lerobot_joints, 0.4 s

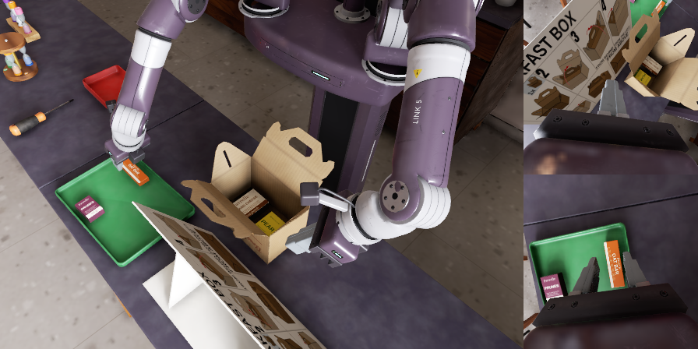R joints -6 53 48 42 -36 48 -54, 516 -239 840, -4 -44 -90, -100 5 2, 45. L joints 31 29 39 61 -139 -64 -120, 518 307 1050, 22 -55 -81, -92 -40 1, 0. Torso joints 786. Base. Camera 815 494 1624, -48 -43 -76, -68 73 2
{"right_j1.pos": -5.9, "right_j2.pos": 53.4, "right_j3.pos": 48.3, "right_j4.pos": 41.8, "right_j5.pos": -36.1, "right_j6.pos": 47.8, "right_j7.pos": -54.2, "right_grip.pos": 47, "left_j1.pos": 30.5, "left_j2.pos": 29.2, "left_j3.pos": 38.8, "left_j4.pos": 60.9, "left_j5.pos": -139.3, "left_j6.pos": -63.7, "left_j7.pos": -119.8, "left_grip.pos": 0, "t1.pos": 786.0, "forward.pos": 0.0, "left.pos": 0.0, "turn_left.pos": 0.0}

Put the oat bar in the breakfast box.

{"right_j1.pos": -4.5, "right_j2.pos": 59.9, "right_j3.pos": 47.1, "right_j4.pos": 38.4, "right_j5.pos": -38.0, "right_j6.pos": 45.0, "right_j7.pos": -53.4, "right_grip.pos": 41, "left_j1.pos": 30.6, "left_j2.pos": 29.2, "left_j3.pos": 38.9, "left_j4.pos": 60.9, "left_j5.pos": -139.3, "left_j6.pos": -63.7, "left_j7.pos": -119.9, "left_grip.pos": 0, "t1.pos": 786.2, "forward.pos": 0.2, "left.pos": 0.0, "turn_left.pos": 0.0}
